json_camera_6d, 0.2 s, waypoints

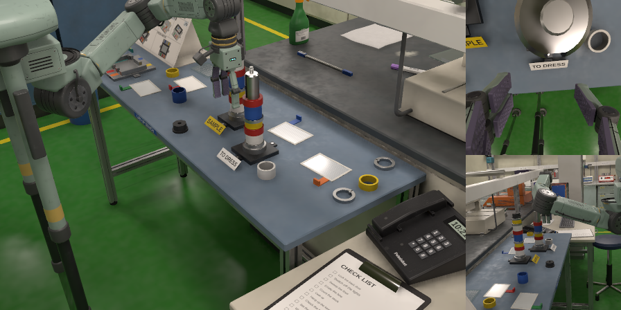R -12 -155 1455, 6 84 54, 46 45 -76, 72. Base. Camera 843, -6 -84 -53
{"arm": {"position": [-0.012, -0.155, 1.455], "rotation": [0.887, -0.292, 0.358, 0.458, 0.455, -0.764], "gripper": 0.072}, "base": [0.000, 0.000, 0.000]}

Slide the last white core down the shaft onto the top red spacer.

{"arm": {"position": [-0.012, -0.155, 1.455], "rotation": [0.887, -0.292, 0.358, 0.458, 0.456, -0.763], "gripper": 0.072}, "base": [0.000, -0.041, 0.000]}
